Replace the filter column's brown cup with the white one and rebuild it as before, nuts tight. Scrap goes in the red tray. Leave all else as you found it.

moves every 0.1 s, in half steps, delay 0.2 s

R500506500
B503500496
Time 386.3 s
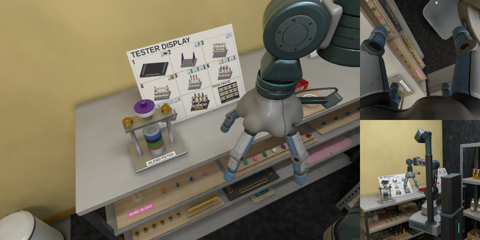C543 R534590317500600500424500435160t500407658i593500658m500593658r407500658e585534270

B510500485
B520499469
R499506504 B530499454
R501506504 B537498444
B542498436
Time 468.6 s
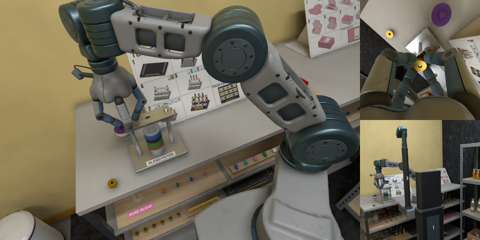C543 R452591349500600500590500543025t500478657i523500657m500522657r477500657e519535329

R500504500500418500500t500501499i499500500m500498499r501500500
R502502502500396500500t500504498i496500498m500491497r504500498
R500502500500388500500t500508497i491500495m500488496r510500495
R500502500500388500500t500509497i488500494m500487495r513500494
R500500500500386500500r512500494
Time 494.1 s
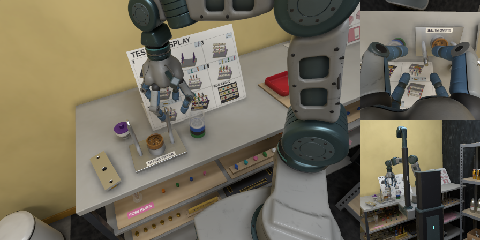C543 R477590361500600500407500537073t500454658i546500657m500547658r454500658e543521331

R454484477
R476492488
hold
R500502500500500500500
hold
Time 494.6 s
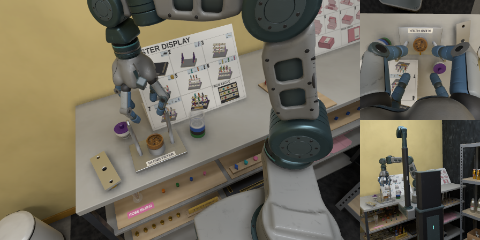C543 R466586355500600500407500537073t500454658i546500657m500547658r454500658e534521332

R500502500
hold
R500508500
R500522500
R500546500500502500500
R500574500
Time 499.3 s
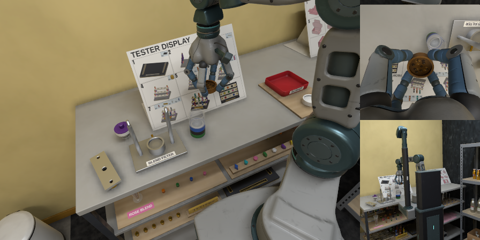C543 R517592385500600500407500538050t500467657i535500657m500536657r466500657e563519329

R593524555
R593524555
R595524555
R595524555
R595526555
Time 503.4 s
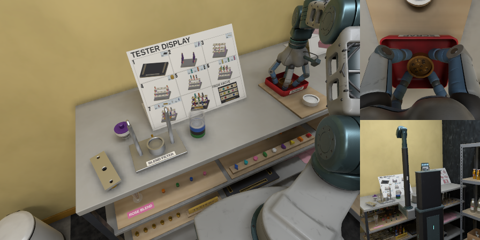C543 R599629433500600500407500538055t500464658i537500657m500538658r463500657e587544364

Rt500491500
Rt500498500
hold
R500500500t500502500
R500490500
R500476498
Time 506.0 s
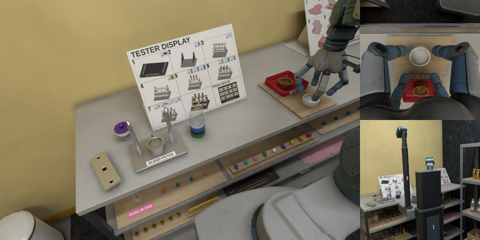C543 R612621403500600500407500538073t500454658i546500658m500546658r454500657e595530338

R500534500t500503500i497500500m500497500r503500501
R500518500t500505499i493500499m500493499r506500499
Rt500501500i499500500m500499500r501500500
Ri501500500m500501500r499500500
Rt500505501i495500501m500496501r505500501
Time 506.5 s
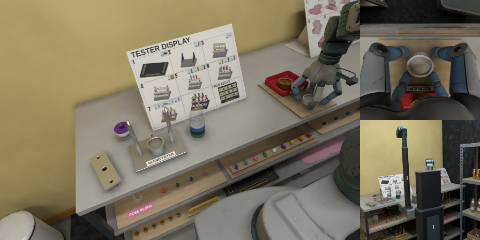C543 R612630403500600500407500538063t500458657i541500657m500541657r459500657e596532341

Rt500510500i490500500m500491500r510500500
Rt500503499i495500499m500495499r505500499
Rt500504500i496500500m500496500r504500500
Rt500505499i494500498m500494498r506500498
Rt500510498i486500496m500487496r514500496
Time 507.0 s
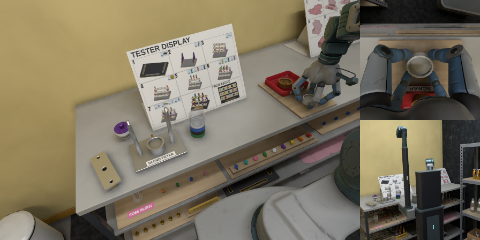C543 R612630403500600500407500538052t500465658i535500657m500536657r464500657e596532341

R498500500t500513495i480500493m500480493r520500493
R498490500i481500493r519500493
R496480499
R476470492t500511496
R450464482
R423462475e471476460
R409464469
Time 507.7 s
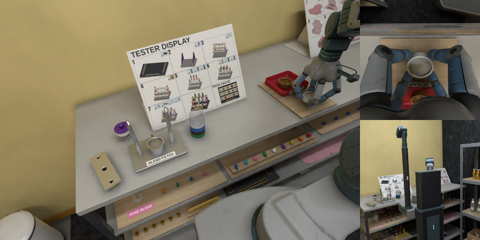C543 R608625402500600500407500538050t500466657i534500657m500535657r465500657e593528337

R403464466498500500500
R399466469
R399468469
R401468466
R399468467
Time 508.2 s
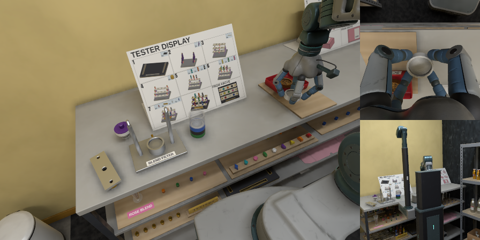C543 R584615394501600500407501538050t500466657i534500657m500535657r465500657e584522326

R399470467
R399472467
R401470466
R399470469
R399472467
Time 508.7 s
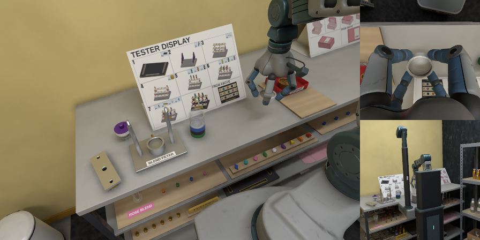C543 R557606385501600500407500538050t500466657i534500657m500535657r465500657e578518319

R399472467
R401472466
R401472466
R399472467
R399472467
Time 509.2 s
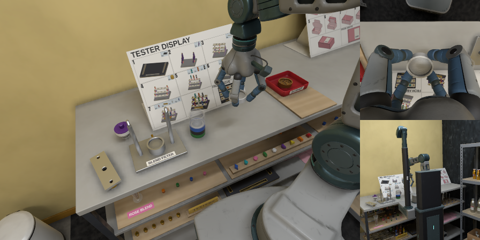C543 R530597376501600500407501538050t500466657i534500657m500535657r465500657e572518320

R399472469
R401472468
R399474467
R399474467
R399476467
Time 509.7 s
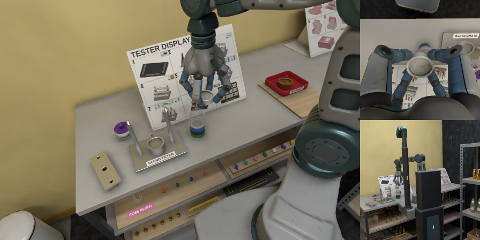C543 R504589367500600500407500538050t500466657i534500657m500535657r465500657e560518326

R399478467e429514524
R399484467
R407494467
R416502472
R444514481
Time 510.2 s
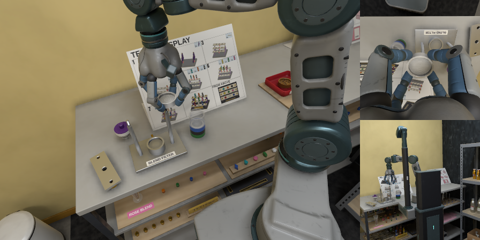C543 R477583358501600500407501538050t500466657i534500657m500535657r465500657e541521331

R472520491
R491514497
R498506500
hold
hold
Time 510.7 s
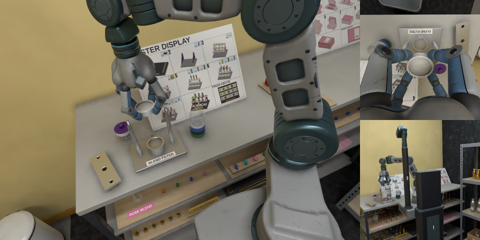C543 R466586355500600500407501538050t500466657i534500657m500535657r465500657e534522332

R502510500
R500522500500498500500
R500538500
R500556500
R500576500
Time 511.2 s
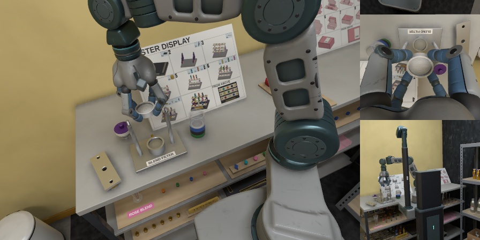C543 R466589355500600500407500537050t500466657i534500657m500535657r465500657e534522332

R500590500
R500594500
R500588500
R502572500
R502556500
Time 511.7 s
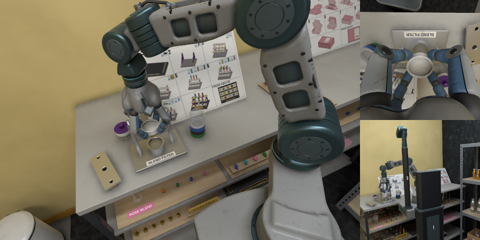C543 R466610355501600500407501537050t500466657i534500657m500535657r465500657e531525333

R500538500e498514498
R500526500e498512500
R502518500i482501493m500481493r518501493
R500514500i482501493r518501493
R500510500i482501493r518501493
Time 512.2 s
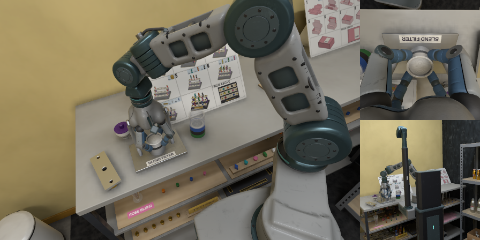C543 R466621355500600500407500537050t500466657i534500657m500535657r465500657e529528334

Ri482501493r518501493
Ri482501493r518501493
Ri482501493r518501493
Rt500508497i486501495m500486495r514501495
Rt500503500i495500499m500495499r505500499
Rt500499500i501500500m500501500r499500500
Rt500497500i503500500m500503500r497500500
Rt500495500i505500500m500505500r495500500
Rt500489500i511500500m500510500r490500500
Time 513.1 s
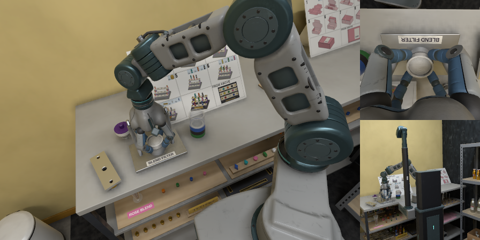C543 R466622355500600500407500537053t500464657i536500658m500537657r463500657e528528334

Rt500492500i509500500r492500500
Ri505500500m500505500
hold
hold
R500500500
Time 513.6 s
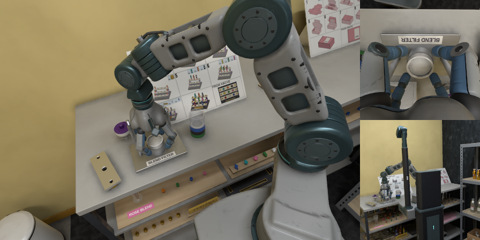C543 R466623355500600500407500537073t500454657i546500658m500546658r454500657e528528334

R500490500
R500476500
R500452500
R500430500
R500412500
R500404500
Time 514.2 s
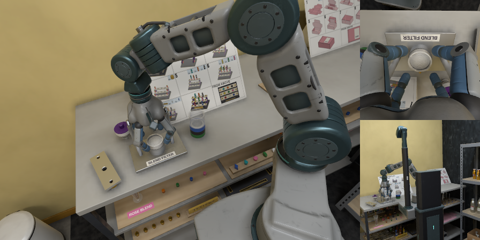C543 R466613355500600500407500537073t500454657i546500658m500546658r454500657e531526333

R500404500
R500414500i501500500
R505438503
R514466508
R535498516
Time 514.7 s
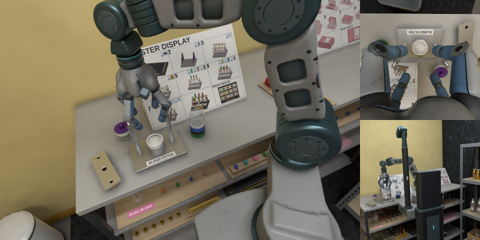C543 R466589355500600500407500537073t500454657i546500658m500546658r454500657e535522332

R556520529
R573536536
R582542541
R584546542
R585546544
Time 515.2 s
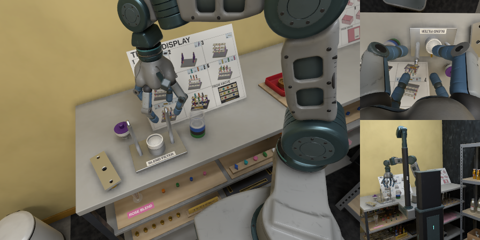C543 R482594363500600500407500537073t500454657i547500658m500546658r454500657e546521331

R578542539
R567536533
R549526524
R529516515
R514508508
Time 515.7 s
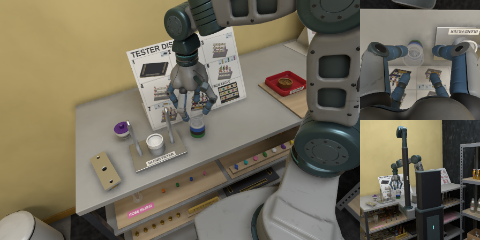C543 R500604372500600499407500537073t500454657i547500658m500546658r454500657e556520330

hold
hold
hold
R498512500
R498524500
R498546500
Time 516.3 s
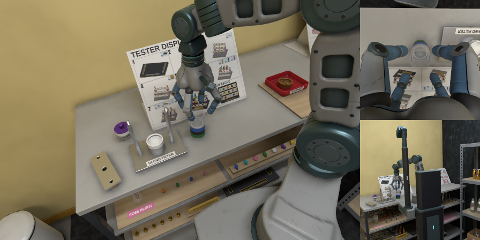C543 R502605373500600500407500537073t500454657i547500658m500546658r454500657e556520330

R500564502e488514512
R500580502e484518515
R500586500
R500578500
R500560500i499500500m500499500
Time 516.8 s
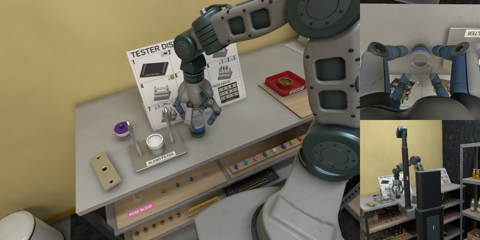C543 R502622373500600499407501537073t500454657i547500658m500546658r454500657e551524334

R502540500502500502500t500504499i494500499m500494499r506500499
R500526500t500503500i496500500m500497500r503500500
R500514498t500504500i493500499m500493499r507500499
Rt500499500i500500501m500500501r500500501
Rt500499500i501500500m500501500
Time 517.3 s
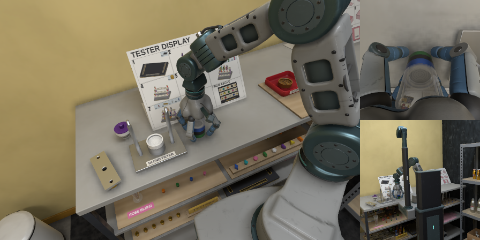C543 R502632373500600500407500537065t500457657i542500657m500542657r458500657e548526337

Rt500505500i496500500m500496500r504500500
Rt500511501i491500500m500494500r511500500
Rt500508501i493500500m500493500r503500500
Rt500502499i494500498m500493498r507500498
Rt500505497i488500496m500488496r512500496
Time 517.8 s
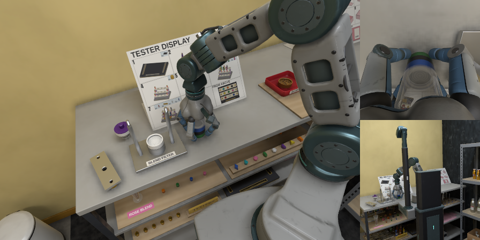C543 R502632373500600500407500537053t500464658i537500658m500537658r463500658e548526336

Rt500510495i481500493m500482493r519500493
R500500500m500483494
R500492500
R500480500t500509497
R500462500
R498444500
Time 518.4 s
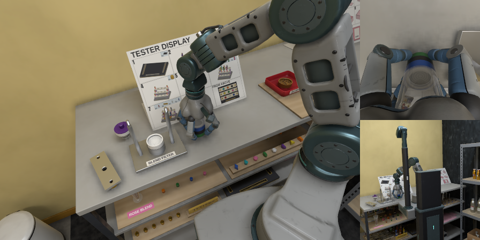C543 R502630373500600500407500537050t500465656i535500657m500535657r466500657e549525336

R496422499
R493404495
R486396492
R480396489
R467400485
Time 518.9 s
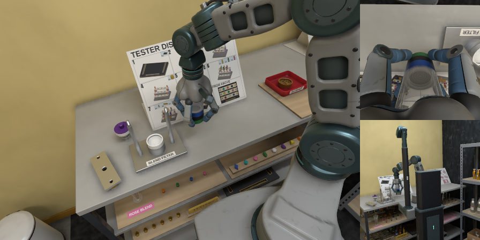C543 R500608372499600501407499537050t500465656i535500657m500535657r466500657e555521331

R456408477
R438426468
R422446459
R409470455
R407488453
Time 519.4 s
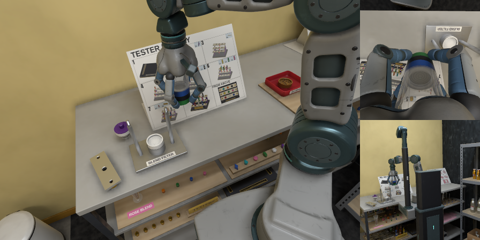C543 R486586365500600501407500537050t500465656i535500657m500535657r466500657e550519330

R418500457
R433506465
R457510477i482499493r517499493e470514503
R478512488i482499493r517499494
R493510495t500508498i482499493r517499494
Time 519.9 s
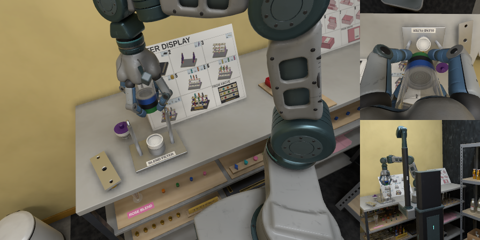C543 R467585355500600500407500537050t500465656i535500657m500535657r466500657e535522332

Ri482498493r517498494
Ri482498493r517498494
Rt500509497i482498493r517498494
Ri482498493r517498494
Ri482498493r517498494
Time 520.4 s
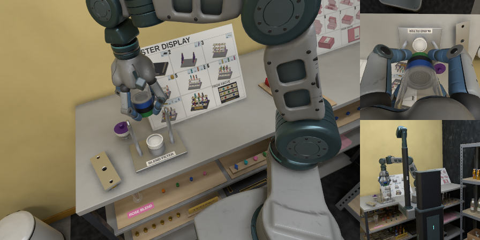C543 R466586355500600500407500537050t500465656i535500657m500535657r466500657e534523332

R500504500i482498493r517498494
R502512500i482498493r517498494
R502526502i482498493r517498494
R500542502i482498493r517498493
R500558500i482498493r517498493
R500576498i482498493r517498494
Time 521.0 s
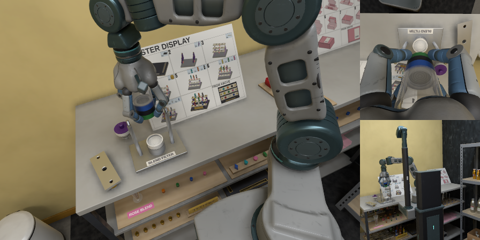C543 R466591355500600500407500537050t500465656i535500657m500535657r466500657e534523332

R500584500i482498493r517498494
R500582500i482497493r517497494
R502570500i482497493r517497494
R502554500i482497493r517497494
R500538500i482497493r517497494
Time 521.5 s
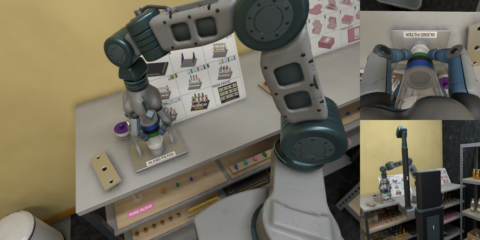C543 R466611355500600500407500537050t500465656i535500657m500535657r466500657e531526333

R500526500i482497493r517497494
R500518500i482497493r517497494
R500514500i482497493r517497494
R500512500i482497493r517497494
Ri482497493r517497494
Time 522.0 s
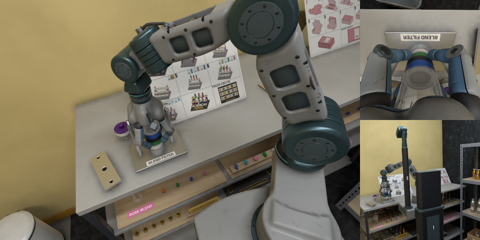C543 R466618355500600500407500537050t500465656i535500657m500535657r466500657e530527334

Ri482497493r517497494
Ri482497493r517497494
Ri482497493r517497494
Rt500504499i491498497m500492497r509498497
Rt500499500i501500500m500499500r501500500
Rt500498500i502500500m500502500r498500500
Rt500496500i504500500m500504500r496500500
Rt500492500i509500500m500509500r490500500
Rm500509500
hold
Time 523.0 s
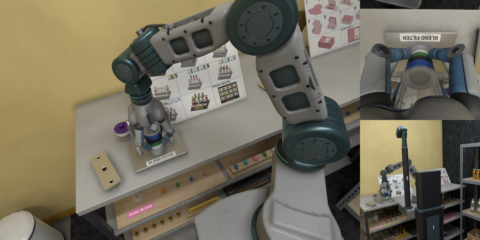C543 R466619355500600500407500537061t500459657i540500657m500540657r460500657e529527334

Rt500498500
R500496500
R500484500t500499500
R500460500t500499500
R500434500t500499501
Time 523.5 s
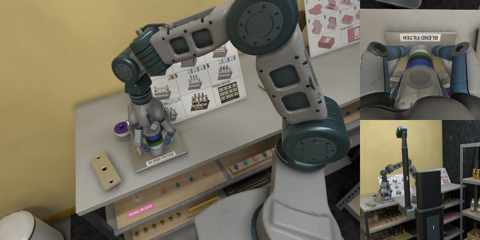C543 R466617355500600500407500537072t500455657i546500657m500546657r454500657e530527334

R500414500
R500402500
R500406500
R500422500
R498442498500504498500t500491500i510500501m500510501r490500501
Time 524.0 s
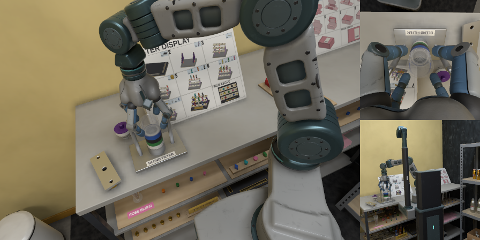C543 R466594355499600500407499537073t500453658i546500657m500546657r454500657e534523332

R496458499498512498500
R489466494500520500500i508500500r492500500
R476470488500528500500m500503500
R462478480500534500500
R449490476500536500500
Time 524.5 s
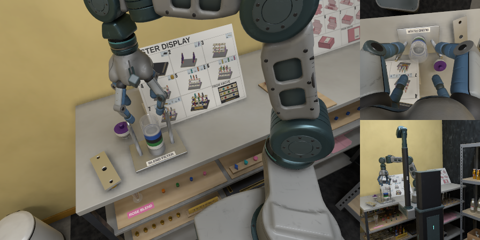C543 R463582354500600500413500549091t500445658i555500658m500555658r445500658e532522332

R442502471500538500500
R436510468500538500500
R431518467500536500500
R429524465500536500500
R433532467500536500500
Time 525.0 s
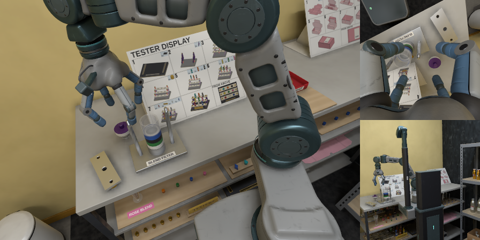C543 R448582346500600500435500576091t500445658i556500657m500555658r444500657e517525331

R440538470500536502500
R449544472500536502500e463500498
R456550477500536502500
R462556478498536502500
R469562485498536502500
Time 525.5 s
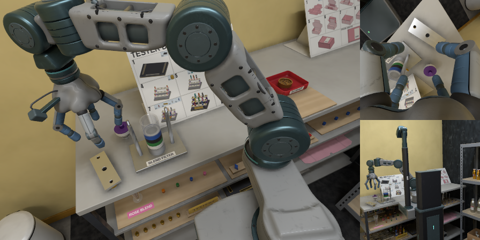C543 R432592339501600500464500593091t500445658i556500657m500556658r444500657e503529329

R476566488500536502500
R480572491500538500500
R486572492500536500500
R493570497500532502500
R495558497500526502500
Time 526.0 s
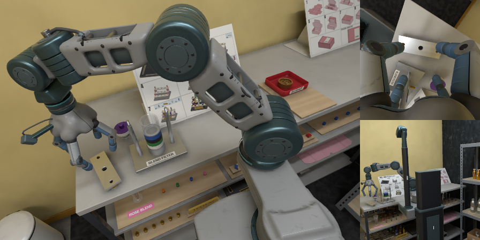C543 R426609335501600500498500600091t500445658i556500657m500556658r444500657e496534329

R498542498500518502500
R500524500
R502510502500502500500
hold
hold
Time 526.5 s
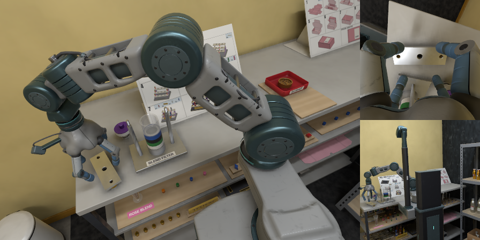C543 R425619335500600500512500599091t500445658i556500657m500556658r444500657e495536329

hold
R502514502
R503528504
R503544504498500500500
R500552500t500501500i499500500m500499500r501500500
R500546500t500504499i494500499m500493499r506500499
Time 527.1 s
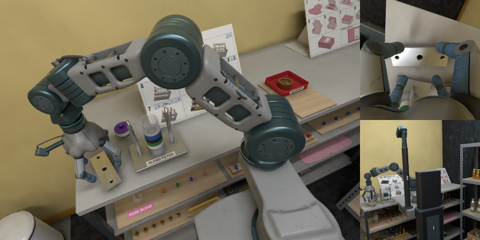C543 R425623336500600500512500599091t500445658i556500657m500556658r444500657e494537329

R500530500t500501500i499500500m500499500r501500500
R502516500t500505499i493500499m500493499r507500499
Rt500499500i501500500m500501500r499500500
Rm500502500
Rt500505501i495500501m500494501r505500501
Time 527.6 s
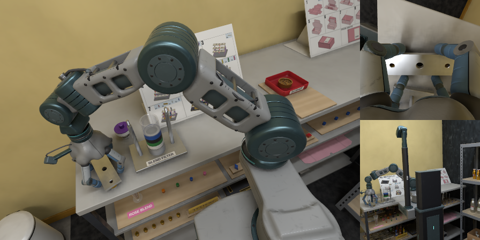C543 R425630336500600499512501599083t500448657i551500657m500550657r449500657e492539330

Rt500512500i489500500m500488500r511500500
Rt500512500i488500500r512500500
Rt500500499i497500499m500497498r502500499
Rt500503498i492500498m500491497r509500498
Rt500507498i486500496m500485496r515500496
R500500500t500508498i485500496
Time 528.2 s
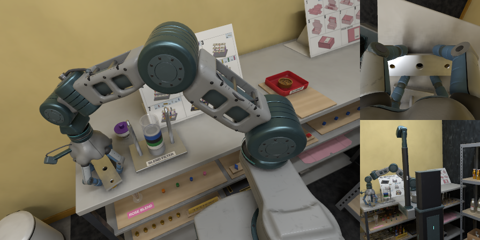C543 R425631336500600499512501599075t500453657i548500657m500547657r453500657e492539330

R500490500i486500497
R500478500500498500500
R500464500500490500500
R502454500500482500500
R502438502500474500500
R505428503500468500500
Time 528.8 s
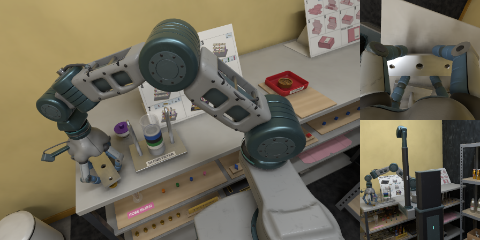C543 R425625336500600499507501600073t500453657i547500657m500546657r453500657e494537330

R507426503500464500500
R511428504500464500500
R513432506500464500500e518486501
R518436509500464500500e521488503
R522440512502464500500e522488500
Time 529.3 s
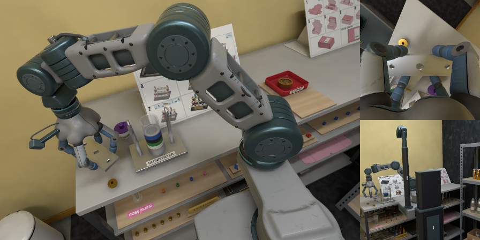C543 R427606337500600499476500597073t500453657i547500657m500546657r453500657e499532329

R524444512502464500500
R531452513500464500500
R535460516500464498500
R544466521500464498500
R551474524500464500500
